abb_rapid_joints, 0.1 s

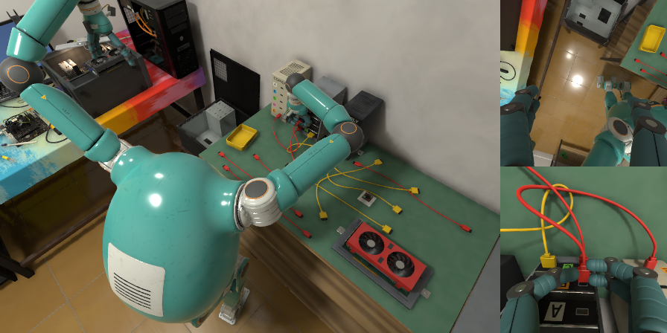R joints 114 61 -76 89 86 -87 -20, 612 -188 866, 17 -8 -98, 28 96 -2, 9, tips 0 -14 129, 12 11 129, -12 13 131. L joints 47 146 5 83 -35 115 -77, 329 389 1221, 0 0 -100, 0 -100 0, 126, tips 0 75 145, 12 -74 147, -12 -74 147. Torso joints 360. Base. Camera -271 -395 1722, 55 28 -79, 41 -91 -4
T_ROB_R: MoveAbsJ [114.4,60.7,-76.1,88.9,85.9,-87.1,-19.8], vmax, fine, tool0;
T_ROB_R: g_MoveTo 9.2;
T_ROB_R: Set_thumb [0.0,-14.2,128.6];
T_ROB_R: Set_index [11.5,11.1,129.3];
T_ROB_R: Set_middle [-11.5,13.1,130.5];
T_ROB_L: MoveAbsJ [47.3,146.4,4.7,83.0,-35.4,115.4,-77.1], vmax, fine, tool0;
T_ROB_L: g_MoveTo 126.1;
T_ROB_L: Set_thumb [0.0,75.1,145.4];
T_ROB_L: Set_index [11.5,-74.1,146.5];
T_ROB_L: Set_middle [-11.5,-74.1,146.5];
Set_torso [360.0];
Set_base [0.0,0.0,0.0];

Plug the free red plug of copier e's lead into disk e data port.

T_ROB_R: MoveAbsJ [114.4,60.2,-76.1,87.5,85.8,-87.0,-20.8], vmax, fine, tool0;
T_ROB_R: g_MoveTo 0.1;
T_ROB_R: Set_thumb [0.0,-4.2,122.0];
T_ROB_R: Set_index [11.5,4.3,125.7];
T_ROB_R: Set_middle [-11.5,2.1,125.0];
T_ROB_L: MoveAbsJ [47.2,146.5,4.8,82.9,-35.4,115.3,-77.1], vmax, fine, tool0;
Set_base [0.2,-0.1,0.0];
